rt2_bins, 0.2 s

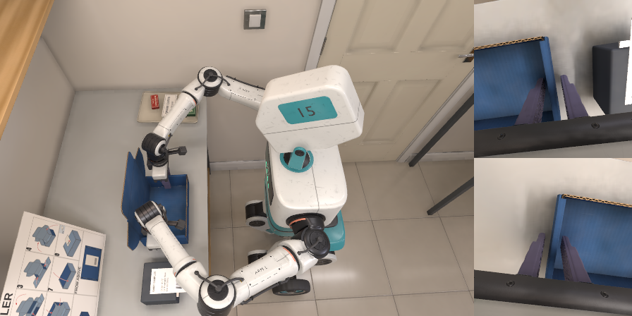R 513 -82 875, 0 0 -100, -4 100 0, 30. L 505 154 875, 0 0 -100, -3 100 0, 30. Base. Camera 278 501 2005, -3 -52 -86, -100 3 1

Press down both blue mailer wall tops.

0 128 128 156 128 128 128 196 128 129 155 128 128 128 196 128 128 128
